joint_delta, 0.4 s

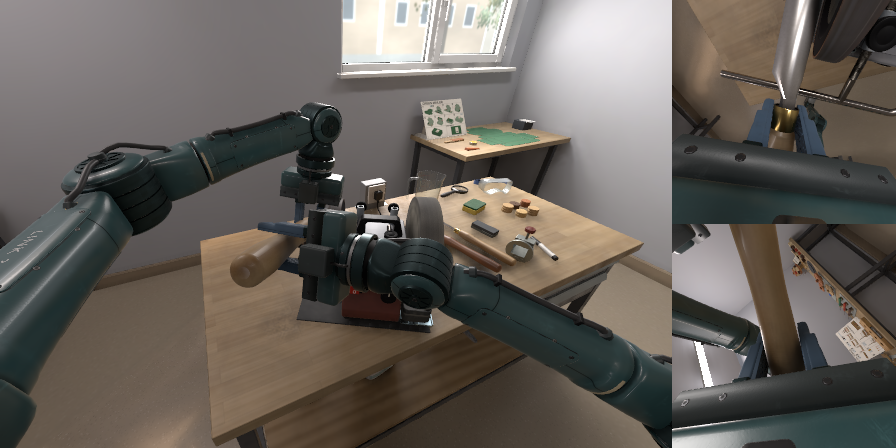R joints 64 14 -71 108 58 -25 126, 391 204 405, 14 99 -10, -43 -3 -90, 33. L joints 94 28 -86 65 92 -108 45, 548 210 321, -15 10 -98, 12 -99 -12, 26. Torso joints 487. Base. Head 16 32. Camera 115 25 636, 81 24 -54, 28 -96 0

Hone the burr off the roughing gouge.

R501500502501502496504513 L497503499507501501502474 B500500500
